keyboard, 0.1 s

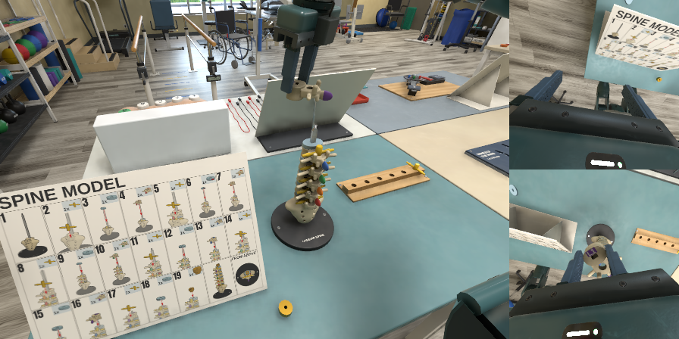R 77 147 456, -9 99 10, 70 -1 72, 41. L -387 146 136, 0 100 0, 95 0 31, 110. Base. Head -18 38. Camera 526, 0 62 79, 100 0 0

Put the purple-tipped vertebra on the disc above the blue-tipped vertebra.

R> x13 B 16 -7 0.0
